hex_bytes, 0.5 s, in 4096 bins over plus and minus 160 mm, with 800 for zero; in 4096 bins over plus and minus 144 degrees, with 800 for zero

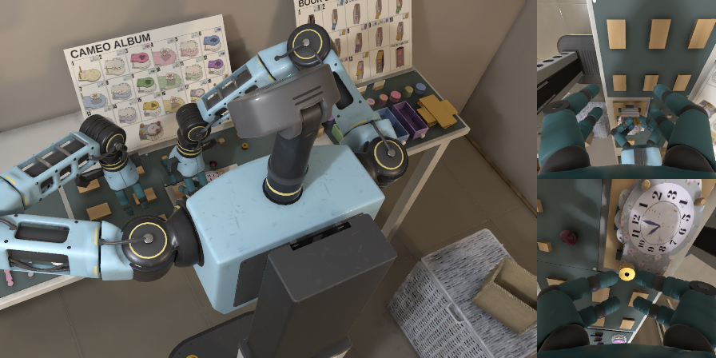R -78 1149 804, -10 99 -9, 65 0 -76, 17, tips 19 -17 109, 19 17 109, -19 16 108, -19 -15 108. L -187 1065 715, 16 98 8, -45 0 89, 70, tips 19 43 131, 19 -43 131, -19 -43 131, -19 43 131. Base. Camera 1204, 10 80 59, 99 -12 0

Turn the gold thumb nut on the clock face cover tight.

8958E07F177C7FF47CD89800800800800800800800800800800800800800800800800800800605800800800800800800800800800800800800800800800
